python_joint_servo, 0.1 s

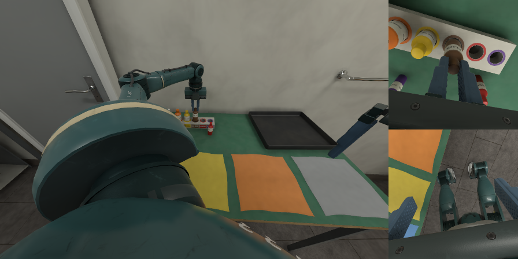R joints 118 13 -84 97 -61 98 -93, 352 15 349, 0 0 -100, 0 -100 0, 110. L joints 59 82 -59 69 86 -89 47, 393 624 121, 0 0 -100, 87 -49 0, 15. Torso joints 385. Base. Head 60 41. Camera 71 73 520, 37 65 -66, 87 -50 0
right.servo_j([2.062, 0.228, -1.472, 1.686, -1.066, 1.709, -1.622])
right.gripper.move(0.110)
left.servo_j([1.022, 1.430, -1.023, 1.211, 1.500, -1.548, 0.814])
left.gripper.move(0.015)
torso.move(0.385)
base.move(0.000, 0.000, 0.000)
head.move(1.052, 0.720)

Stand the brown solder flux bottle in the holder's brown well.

left.servo_j([1.019, 1.428, -1.024, 1.207, 1.500, -1.545, 0.812])
left.gripper.move(0.000)
head.move(1.050, 0.720)
